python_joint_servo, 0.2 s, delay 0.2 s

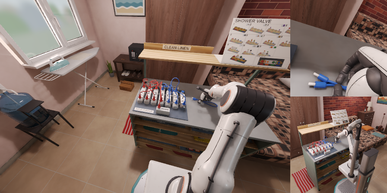R joints 18 37 89 15 18 -13, 785 -185 861, 9 15 -98, 92 -40 3, 0, tips 25 54 155, 26 75 157, 9 61 96, -14 57 86, -30 57 77. Torso joints 470. Base. Head 14 43. Camera 23 175 1541, 71 17 -69, 23 -97 0
arm.servo_j([0.323, 0.645, 1.550, 0.255, 0.316, -0.227])
arm.gripper.move(0.000)
arm.move_thumb(0.025, 0.054, 0.155)
arm.move_index(0.026, 0.075, 0.157)
arm.move_middle(0.009, 0.061, 0.096)
arm.move_ring(-0.014, 0.057, 0.086)
arm.move_little(-0.030, 0.057, 0.077)
torso.move(0.470)
base.move(0.000, 0.000, 0.000)
head.move(0.236, 0.757)

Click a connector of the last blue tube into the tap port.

arm.servo_j([0.323, 0.628, 1.529, 0.221, 0.369, -0.261])
arm.move_thumb(0.025, 0.061, 0.152)
arm.move_index(0.027, 0.068, 0.153)
arm.move_middle(0.009, 0.062, 0.090)
arm.move_ring(-0.015, 0.059, 0.080)
arm.move_little(-0.030, 0.059, 0.072)
